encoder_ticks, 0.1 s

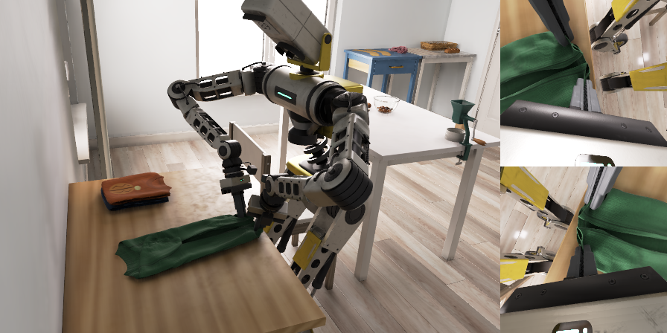R joints 78 29 -124 127 -137 41 -6, 242 -7 19, -1 46 -89, 85 47 23, 4. L joints 72 52 -122 134 -137 41 -23, 232 88 18, 1 -45 -89, -86 44 -24, 4. Torso joints 373. Base. Camera 793 1041 710, -44 -80 -41, -88 47 3
2938,2379,632,3491,488,2514,1982,4,2866,2634,664,3571,494,2517,1782,4,373,0,0,2048

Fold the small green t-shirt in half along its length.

2939,2381,637,3493,495,2517,1989,1,2869,2636,666,3574,504,2518,1784,2,373,0,0,2048
